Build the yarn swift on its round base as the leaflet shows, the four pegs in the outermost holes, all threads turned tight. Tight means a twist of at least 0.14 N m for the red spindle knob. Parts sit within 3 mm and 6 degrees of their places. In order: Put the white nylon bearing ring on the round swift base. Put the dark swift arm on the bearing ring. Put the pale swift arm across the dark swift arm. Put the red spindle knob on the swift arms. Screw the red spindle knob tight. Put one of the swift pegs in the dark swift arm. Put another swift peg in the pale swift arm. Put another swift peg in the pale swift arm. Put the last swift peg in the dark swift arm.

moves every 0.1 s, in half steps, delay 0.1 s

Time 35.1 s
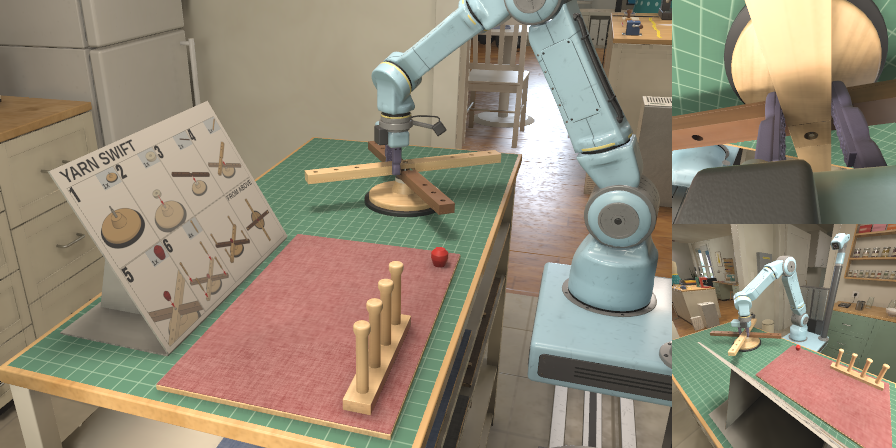C524 R534626588500600500474500597032e590532548

R500510500
R500498500
hold
hold
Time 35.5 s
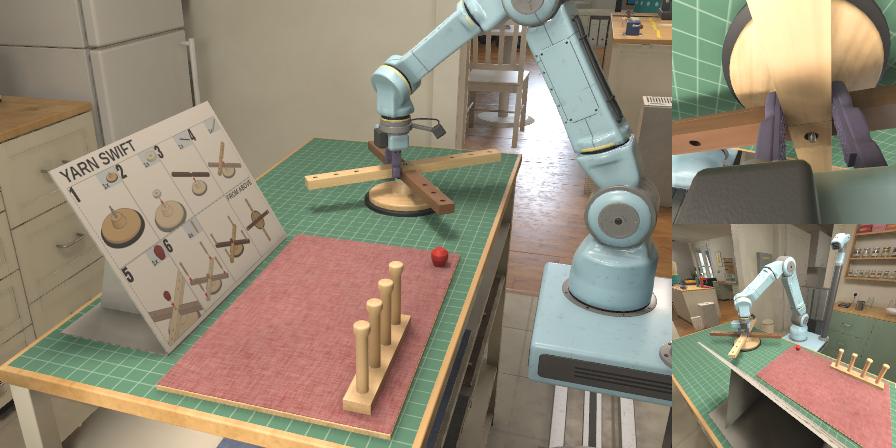C524 R534627588501600500474500597032e589532548

hold
hold
hold
R501500498
R501498498499500502500
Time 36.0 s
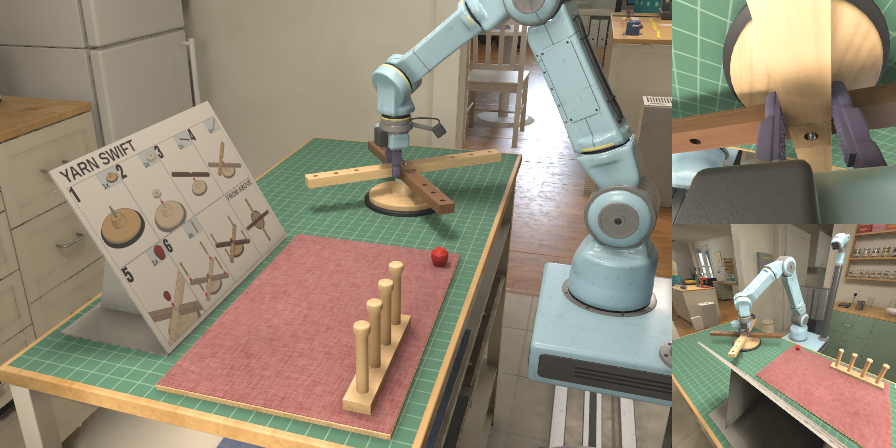C524 R534627588500600500474500597032e590532548

R501498498498500506500
hold
hold
R500500500
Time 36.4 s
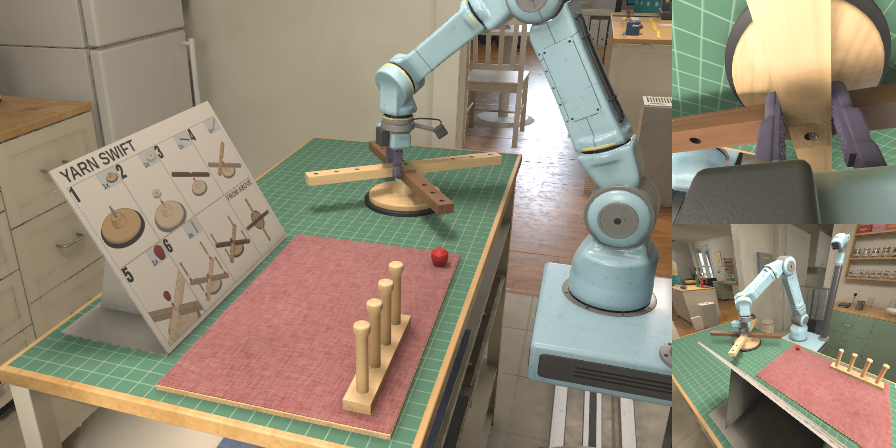C524 R535627588498600499474501597032e591531548

R502502501
R500506500
R498510499
R500498500
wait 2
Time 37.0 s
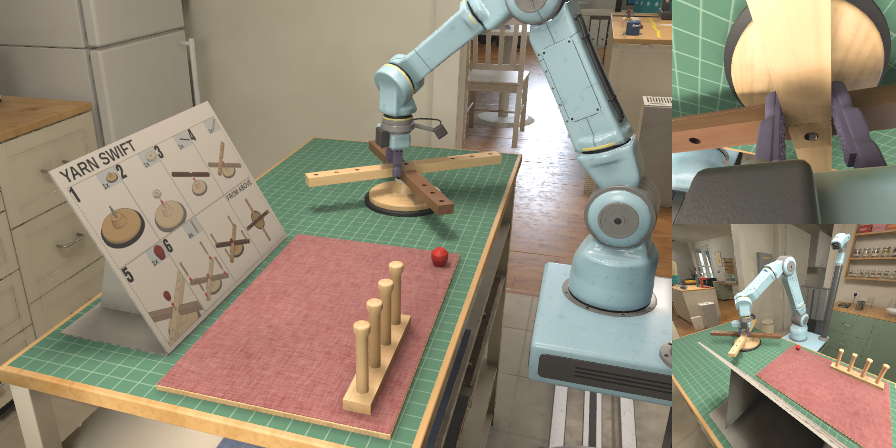C524 R535627588498600499474501597032e590531548

R500500500
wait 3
R498500499
hold
hold
R499502502
hold
hold
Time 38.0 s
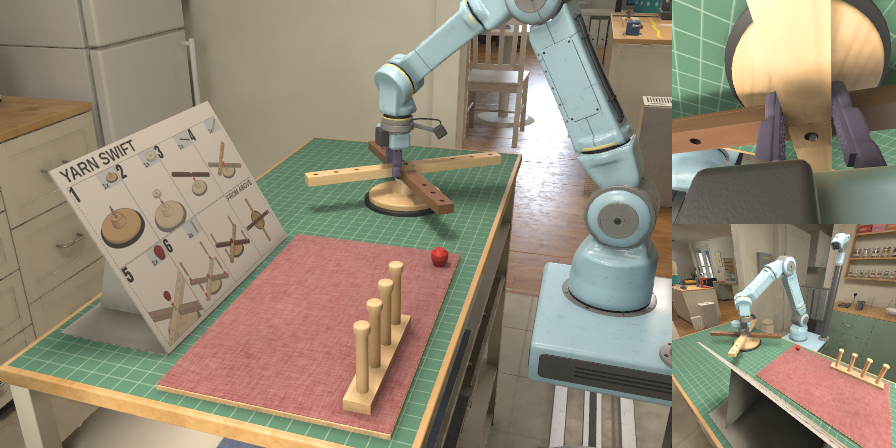C524 R534627588498600499474501597032e590532548

R499506502
R500510500
R500500500
hold
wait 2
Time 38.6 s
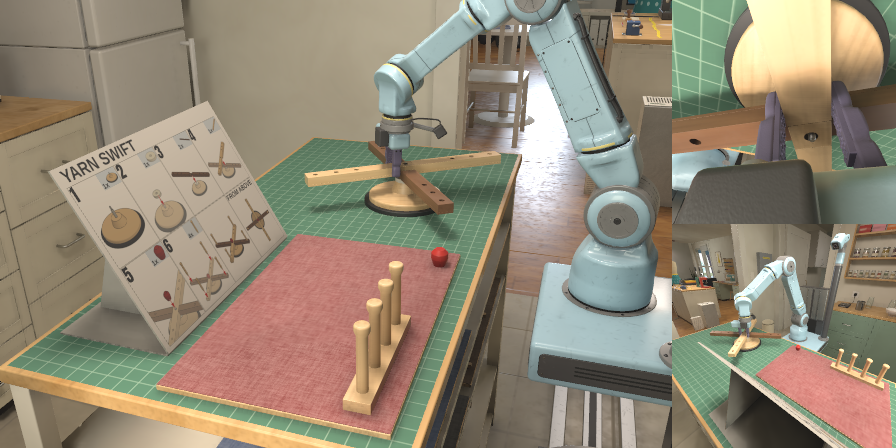C524 R534627588498600499474501597032e590532548

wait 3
R500500500499500502500
hold
hold
R502502501
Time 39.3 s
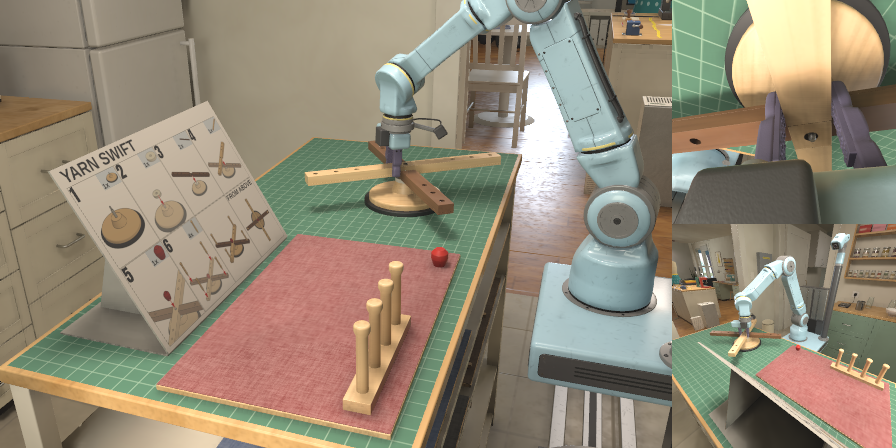C524 R534627588497600498474501597032e591531548

hold
R501504503
R499506502
R499510502
R499500502
hold
R500500500
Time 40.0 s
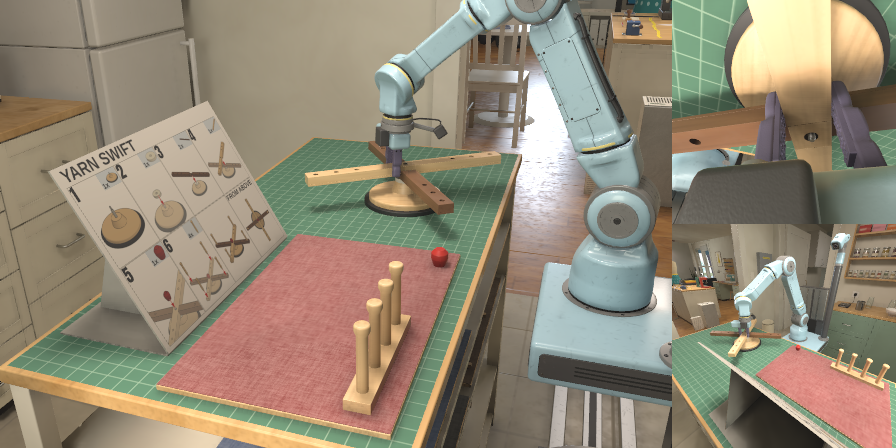C524 R534627588497600498474501597032e591531548

hold
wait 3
R499500502499500502500
hold
R499502502497500501500
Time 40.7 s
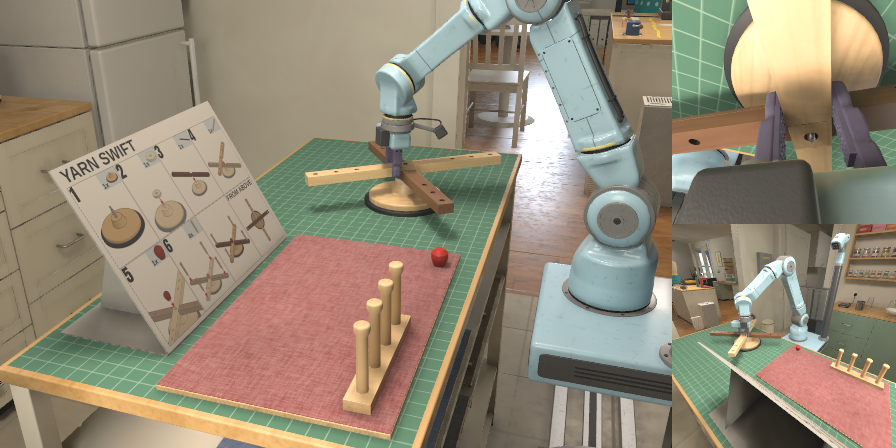C524 R534627588496600499474500597032e591531548

hold
hold
R500504500
R500508500
R498512499
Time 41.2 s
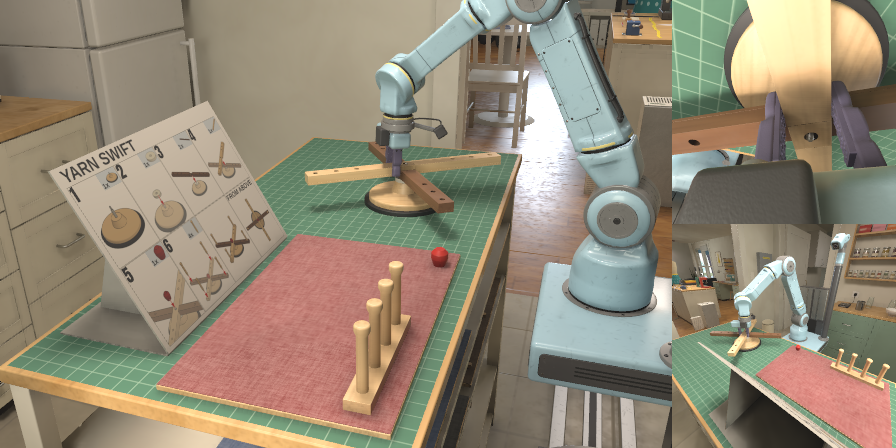C524 R534627588496600498474501597032e591531549

R500498500500500500500
hold
hold
hold
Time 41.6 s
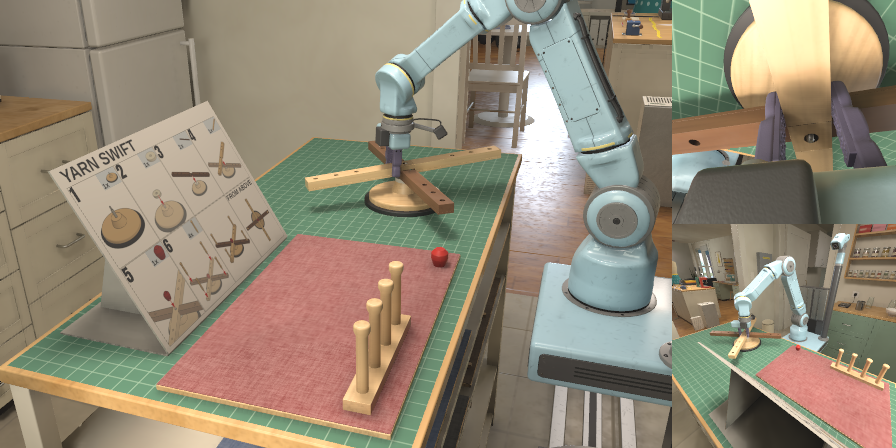C524 R534627588496600498474501597032e591531549

hold
hold
R500498500499500502500
R500498500499500508500
